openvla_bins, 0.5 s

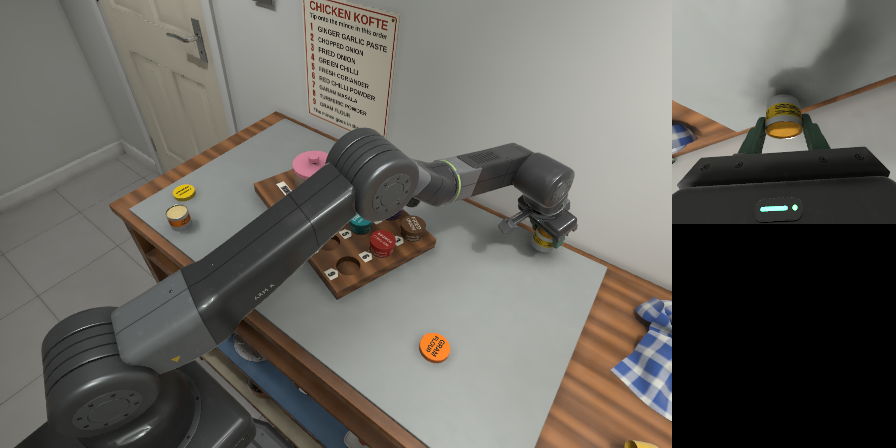R 476 22 883, 44 45 77, -44 -64 63, 49. Base. Camera 701, 0 -70 -71

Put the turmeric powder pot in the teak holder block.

128 106 106 128 128 128 86 128 128 128
